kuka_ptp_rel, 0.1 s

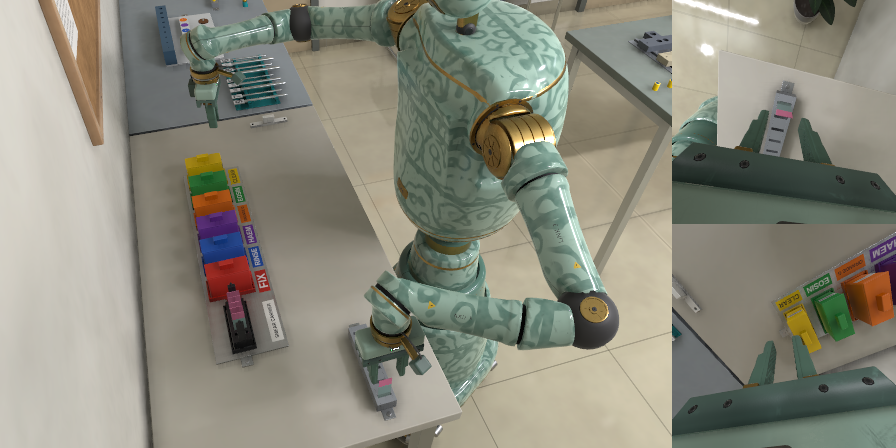R joints 73 50 -62 81 116 -121 83, 535 -360 180, 0 0 -100, 26 97 0, 24. L joints 6 73 -12 120 103 -110 -22, 343 420 108, -1 4 -100, 100 1 -1, 42. Torso joints 369. Base. Camera 591 909 1039, -21 -67 -71, -96 29 0

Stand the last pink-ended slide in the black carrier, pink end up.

L: PTP_REL {A1 -0.71, A2 -0.83, A3 -0.11, A4 -0.55, A5 -1.45, A6 0.66, A7 -0.77}
